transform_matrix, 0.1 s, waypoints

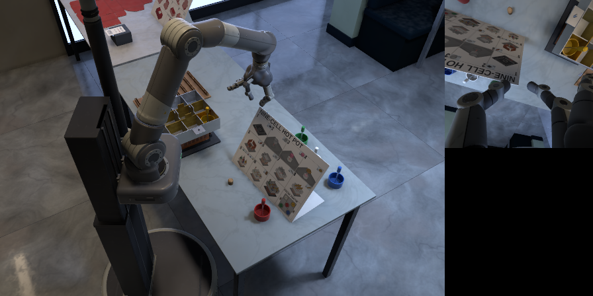R 467 378 1132, -1 5 -100, -77 64 4, 33, tips 0 -29 176, 30 122 159, 0 27 178, -30 122 160. Base. Camera 334 -921 2199, -1 69 -73, 100 1 0
matrix: -0.642 -0.767 -0.012 0.467 -0.766 0.641 0.050 0.378 -0.030 0.041 -0.999 1.132; gripper: 0.033; thumb: 0.000 -0.029 0.176; index: 0.030 0.122 0.159; middle: 0.000 0.027 0.178; ring: -0.030 0.122 0.160
base: 0.000 0.000 0.000

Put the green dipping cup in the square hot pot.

matrix: -0.635 -0.772 -0.033 0.531 -0.773 0.634 0.026 0.431 0.001 0.042 -0.999 1.095; index: 0.030 0.126 0.156; middle: 0.000 0.026 0.178; ring: -0.030 0.125 0.156
